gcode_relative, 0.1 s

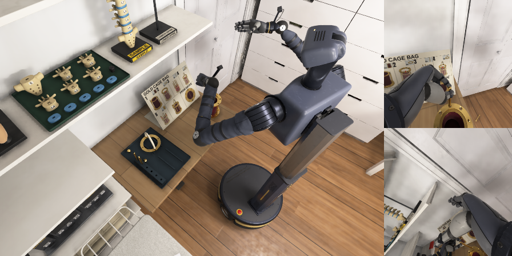R 601 -123 1372, 1 100 -4, 100 -1 -9, 96, tips 15 -12 123, 21 106 124, 4 106 125, -13 107 122, -28 104 102. L 598 115 1087, 28 -53 -80, -93 -37 -8, 0, tips 16 -37 124, 16 -58 126, 6 -44 68, -10 -41 60, -22 -40 54. Base. Camera -243 752 2058, 48 -30 -82, -53 -85 0

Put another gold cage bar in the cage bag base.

T2 G91 G1 X-0.1 Y-0.5 Z-3.7
T2 M100 (thumb) -0.5 1.5 -0.1
